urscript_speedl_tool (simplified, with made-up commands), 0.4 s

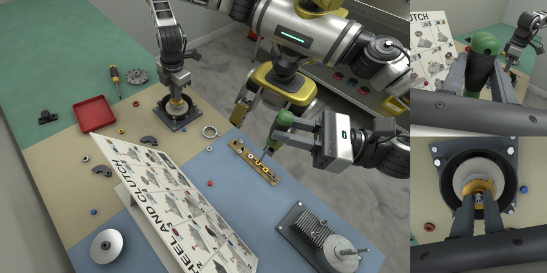R -79 504 506, 0 100 0, 72 0 -69, 14. L 165 313 235, -94 6 33, 33 0 94, 31. Base. Camera 594, 4 83 56, 100 -5 0

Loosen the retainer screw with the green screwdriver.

right: speedl(in_tool([0.000, 0.000, 0.000, 0.00, 0.00, -1.75]), a=5)
right: rq_move(254)
left: speedl(in_tool([0.000, 0.000, 0.000, 0.00, 0.00, 0.00]), a=5)
left: rq_move(255)
set_base([0.000, 0.000, 0.000])
